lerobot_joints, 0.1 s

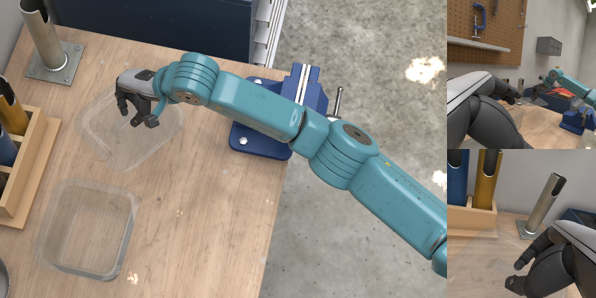R joints 88 37 -38 48 -136 73 -142, 730 -437 130, 18 27 -95, 83 -56 -1, 5, tips 16 33 125, 15 61 126, 6 45 65. L joints 58 33 -9 123 92 -72 43, 436 85 280, -21 -82 -53, -81 45 -37, 96, tips 15 12 123, 21 -106 124, 4 -106 125. Torso joints 233. Camera 418 114 1366, 9 -39 -92, -97 -23 0
{"right_j1.pos": 88.4, "right_j2.pos": 37.1, "right_j3.pos": -37.7, "right_j4.pos": 47.9, "right_j5.pos": -135.7, "right_j6.pos": 73.0, "right_j7.pos": -142.2, "right_grip.pos": 5, "right_thumb_x.pos": 15.7, "right_thumb_y.pos": 32.8, "right_thumb_z.pos": 124.6, "right_index_x.pos": 15.4, "right_index_y.pos": 61.2, "right_index_z.pos": 125.7, "right_middle_x.pos": 6.5, "right_middle_y.pos": 44.9, "right_middle_z.pos": 64.6, "left_j1.pos": 57.8, "left_j2.pos": 32.9, "left_j3.pos": -9.3, "left_j4.pos": 123.1, "left_j5.pos": 92.2, "left_j6.pos": -72.5, "left_j7.pos": 42.8, "left_grip.pos": 100, "left_thumb_x.pos": 15.2, "left_thumb_y.pos": 11.9, "left_thumb_z.pos": 123.1, "left_index_x.pos": 21.2, "left_index_y.pos": -105.6, "left_index_z.pos": 124.3, "left_middle_x.pos": 4.1, "left_middle_y.pos": -106.1, "left_middle_z.pos": 125.3, "t1.pos": 232.7}

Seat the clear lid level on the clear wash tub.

{"right_j1.pos": 93.2, "right_j2.pos": 33.9, "right_j3.pos": -38.3, "right_j4.pos": 45.6, "right_j5.pos": -131.9, "right_j6.pos": 75.6, "right_j7.pos": -149.3, "right_grip.pos": 0, "right_thumb_x.pos": 16.7, "right_thumb_y.pos": 43.8, "right_thumb_z.pos": 121.6, "right_index_x.pos": 17.4, "right_index_y.pos": 50.2, "right_index_z.pos": 122.7, "right_middle_x.pos": 6.5, "right_middle_y.pos": 44.9, "right_middle_z.pos": 63.6, "left_j1.pos": 57.8, "left_j2.pos": 32.9, "left_j3.pos": -9.3, "left_j4.pos": 123.0, "left_j5.pos": 92.3, "left_j6.pos": -72.5, "left_j7.pos": 42.8, "left_grip.pos": 100, "left_thumb_x.pos": 15.1, "left_thumb_y.pos": 11.9, "left_thumb_z.pos": 123.1, "left_index_x.pos": 21.2, "left_index_y.pos": -105.6, "left_index_z.pos": 124.3, "left_middle_x.pos": 4.1, "left_middle_y.pos": -106.1, "left_middle_z.pos": 125.3, "t1.pos": 232.7}
